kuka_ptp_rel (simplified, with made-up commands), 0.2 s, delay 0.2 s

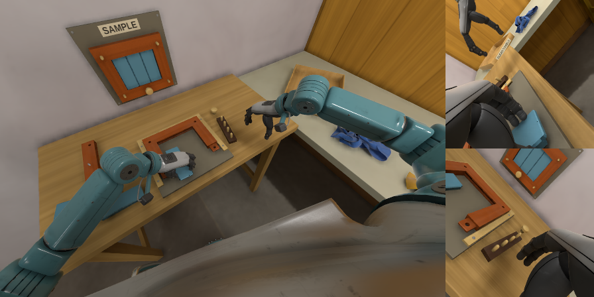R joints 32 63 -35 125 50 -66 29, 442 -267 974, 1 0 -100, 94 35 1, 75, tips 15 2 124, 21 91 125, 4 92 125. L joints 31 25 -47 112 45 -67 -21, 407 23 895, 15 -5 -99, -28 96 -9, 41, tips 13 -16 124, 21 -71 125, 3 -73 125. Torso joints 358. Base. Camera 118 -23 1403, 54 -19 -82, -33 -94 0

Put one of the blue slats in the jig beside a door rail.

R: GRIP(75.4)
L: PTP_REL {A1 -0.07, A2 0.10, A3 0.03, A4 0.12, A5 0.02, A6 0.00, A7 0.01}
L: GRIP(25.9)
L: SET_index({index_x -0.2, index_y 1.7, index_z -1.3})
